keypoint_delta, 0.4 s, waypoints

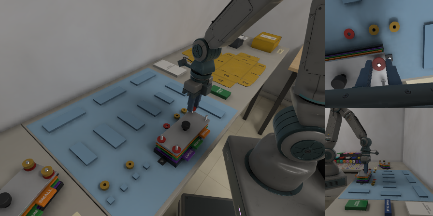R 155 447 565, 0 100 -1, 69 0 72, 25. Base. Camera 543, 5 63 77, 100 -9 0

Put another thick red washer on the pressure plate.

R500519500504499503498499496 B500500500
